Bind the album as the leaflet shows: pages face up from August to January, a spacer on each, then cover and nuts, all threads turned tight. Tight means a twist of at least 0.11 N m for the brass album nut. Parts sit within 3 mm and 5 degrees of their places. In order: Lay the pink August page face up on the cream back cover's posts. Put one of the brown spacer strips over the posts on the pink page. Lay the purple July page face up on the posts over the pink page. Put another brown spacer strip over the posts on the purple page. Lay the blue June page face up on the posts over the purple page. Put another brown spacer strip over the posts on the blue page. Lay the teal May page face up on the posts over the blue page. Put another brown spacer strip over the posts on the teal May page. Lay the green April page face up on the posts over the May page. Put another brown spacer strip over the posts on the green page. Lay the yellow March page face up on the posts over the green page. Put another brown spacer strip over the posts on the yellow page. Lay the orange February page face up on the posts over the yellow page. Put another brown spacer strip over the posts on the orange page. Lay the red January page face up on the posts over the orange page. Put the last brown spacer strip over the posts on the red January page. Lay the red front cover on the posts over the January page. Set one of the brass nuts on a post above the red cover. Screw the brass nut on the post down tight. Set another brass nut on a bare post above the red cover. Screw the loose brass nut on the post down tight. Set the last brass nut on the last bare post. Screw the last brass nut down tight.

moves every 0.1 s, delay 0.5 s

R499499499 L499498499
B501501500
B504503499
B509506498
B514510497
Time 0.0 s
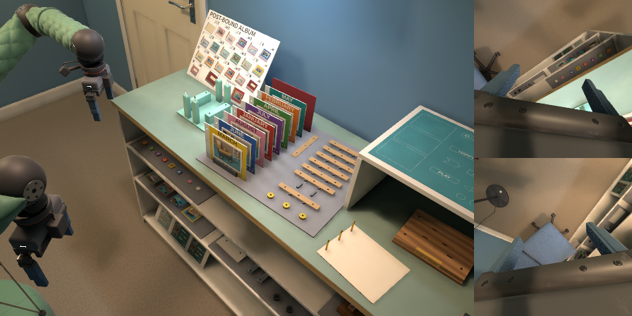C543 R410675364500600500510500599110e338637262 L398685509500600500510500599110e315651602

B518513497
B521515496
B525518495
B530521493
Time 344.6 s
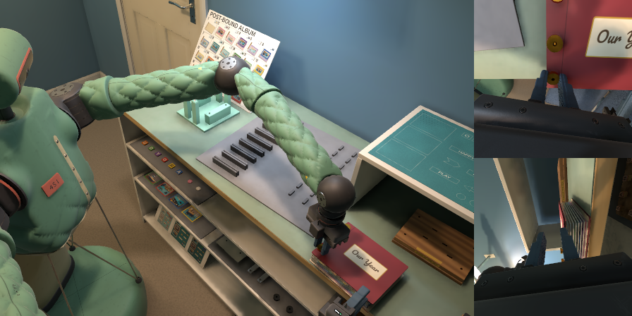C543 R580721369574499567507599493026e426672299 L559726404499600500538500408019e497656515

L499499500499555500500
L499499500499556500500e503515491
L499499500499555500500
L499499501499555501500
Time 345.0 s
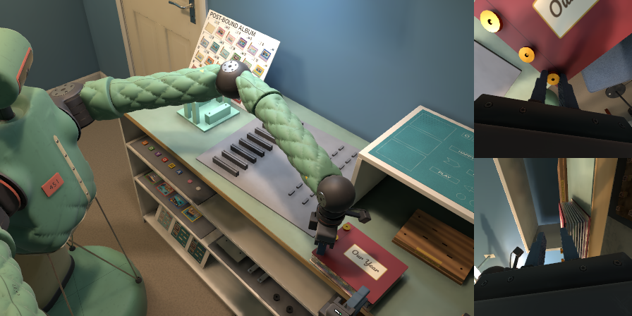C543 R580721369575499567507599493026e426671299 L559726404499600500461500408019e498659516

L499499501499556501500
L499499501499556500500
L499499501499555500500e502511491
L499499500500556501500
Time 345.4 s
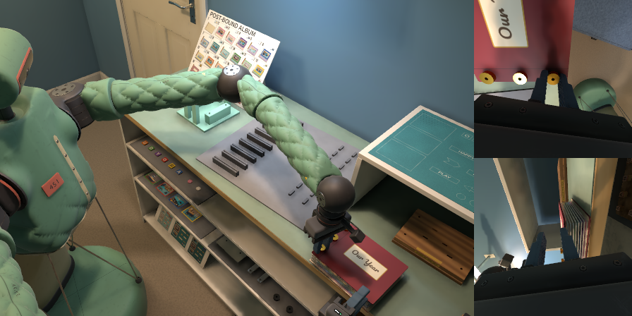C543 R580721370574499567507599493026e426672299 L560726404500600500406500465019e499663516

L499499500500556500500
L499499501499555500500
L499499501500555500500
L499499501500556500500
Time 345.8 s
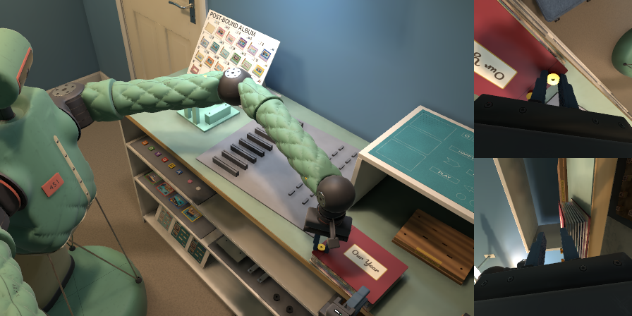C543 R580722369575499567507599493026e426672299 L560726404500600500409500542019e500666517

L499499501500556500500
L499499501500556500500e501509491
L499499501500551500511
L499499502500533500500
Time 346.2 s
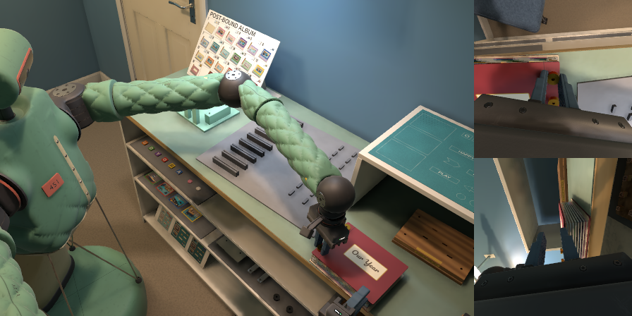C543 R580722369574499567507599493026e426672299 L560726404500600500467500594019e500668517

L499499502500513500500
hold
L498498500500497500500
L498498500500479500500
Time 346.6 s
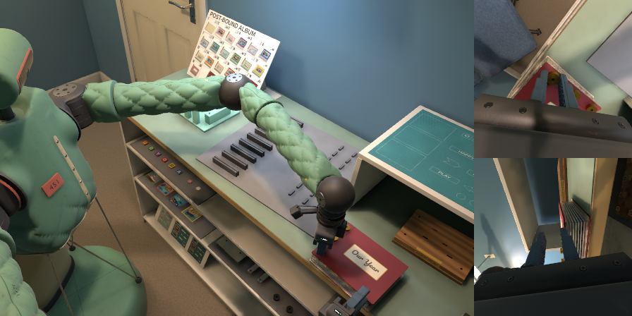C543 R580721369575499567507599493026e426672299 L560726404500600500545500589019e500671517

L499498501500459500500
L500498502500449500500
L499498501500447500500e499500492
L499498501500447500500
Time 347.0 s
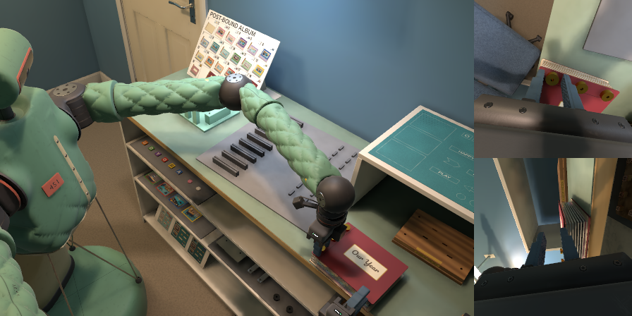C543 R580722369574499567507599493026e426672299 L560726404500600500569500572030e500671517

L499497501500447500500
L499498501500447500500
L499498501500448500500
L499498501500448499500
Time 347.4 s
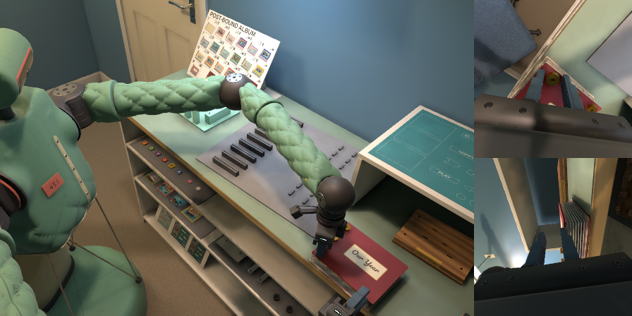C543 R580721369575499567507599493026e426671299 L560726404500600501527500596030e500670517

L499498501500446499500e499498492
L499498501500447500500
L499498501500447500500
L499498501500447500500
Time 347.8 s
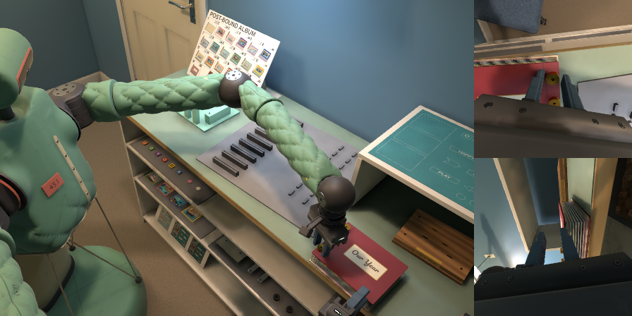C543 R580721369575499567507599493026e426671299 L559726404499600500452499588030e500668516

L499498502500450500500
L499498501500468500500
hold
L499499501500498500500
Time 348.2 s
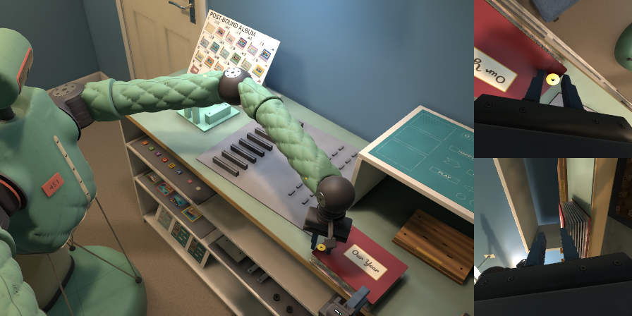C543 R580721369574499567507599493026e426672299 L559726404499600500405499530030e499665516

L499499502500500500470
hold
L499498501
hold
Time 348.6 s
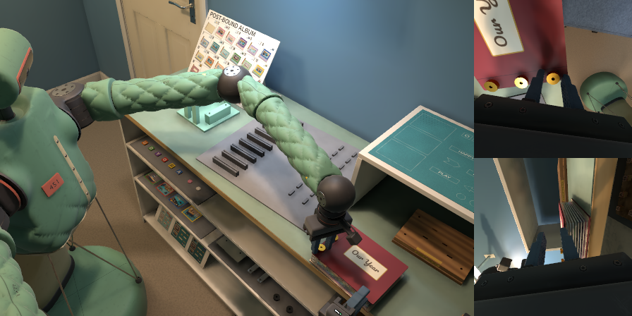C543 R580721369574499567507599493026e426672299 L559726404499600500406499467030e499664516

hold
hold
L499498501500503500500
L499498501500514500500
